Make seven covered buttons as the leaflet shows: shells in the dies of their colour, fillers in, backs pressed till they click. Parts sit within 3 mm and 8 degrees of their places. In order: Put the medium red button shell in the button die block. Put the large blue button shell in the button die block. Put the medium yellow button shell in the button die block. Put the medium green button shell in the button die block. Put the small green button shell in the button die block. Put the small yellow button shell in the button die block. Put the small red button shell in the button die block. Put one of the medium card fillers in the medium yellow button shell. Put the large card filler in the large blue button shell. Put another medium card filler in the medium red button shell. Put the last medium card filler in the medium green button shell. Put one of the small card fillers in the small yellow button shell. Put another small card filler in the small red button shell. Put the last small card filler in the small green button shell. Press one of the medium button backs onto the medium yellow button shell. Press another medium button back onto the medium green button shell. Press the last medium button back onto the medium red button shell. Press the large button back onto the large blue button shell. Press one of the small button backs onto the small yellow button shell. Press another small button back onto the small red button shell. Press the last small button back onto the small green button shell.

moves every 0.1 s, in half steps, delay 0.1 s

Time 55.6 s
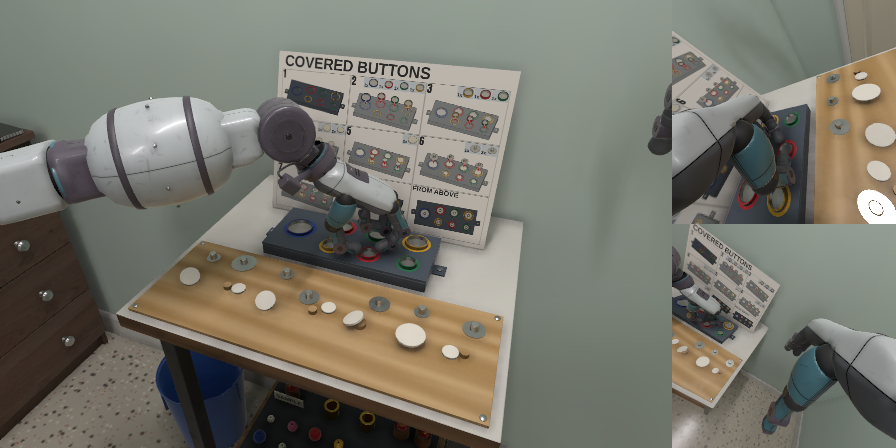C533 R568539331500600500535500594119t521486652i530630654m506630655e573496193 L513615408505600500401505489010t524464633i526423635m509445579e377569372

L496480498492484494500
L488470486488480493500t500502500i500497500m500500501
L482466471485476489500t500505500i499493500m500501507e452488501
L474476448484472487500t500508501i499491500m500502509e435494500
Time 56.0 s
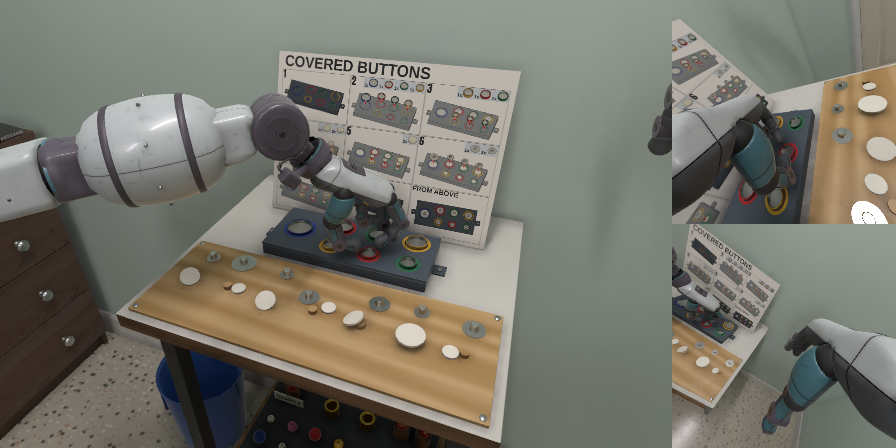C533 R568539331499600500535500594119t521486652i530630654m506630655e573496193 L512611406510599494403508477013t524466633i526421635m509445579e371567372

L468490432482472486500t500508500i499490500m500501509e427502497
L466500422481472488500t500504500i499494500m500500507
L468500423481472488500
L468506421481474488500m500499503
